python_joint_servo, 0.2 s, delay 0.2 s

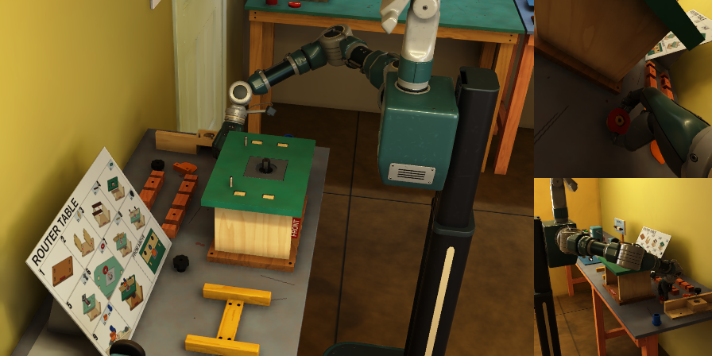R joints 83 60 -107 87 127 -49 -75, 515 -229 30, 0 0 -100, 16 99 0, 47, tips 15 17 124, 24 78 125, 6 78 125, -10 40 63, -21 40 56. Torso joints 688. Base. Camera 169 1534 1172, 11 -83 -55, -99 -16 3
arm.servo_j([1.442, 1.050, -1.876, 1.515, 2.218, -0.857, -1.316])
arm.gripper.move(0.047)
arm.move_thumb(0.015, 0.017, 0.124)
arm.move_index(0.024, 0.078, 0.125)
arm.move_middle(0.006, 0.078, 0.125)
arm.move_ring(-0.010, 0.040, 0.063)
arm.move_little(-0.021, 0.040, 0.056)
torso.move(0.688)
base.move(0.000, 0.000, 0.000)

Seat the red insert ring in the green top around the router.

arm.servo_j([1.475, 1.068, -1.864, 1.544, 2.201, -0.885, -1.279])
arm.gripper.move(0.032)
arm.move_thumb(0.016, 0.032, 0.121)
arm.move_index(0.023, 0.069, 0.124)
arm.move_middle(0.006, 0.070, 0.123)
arm.move_ring(-0.010, 0.040, 0.059)
arm.move_little(-0.021, 0.040, 0.054)
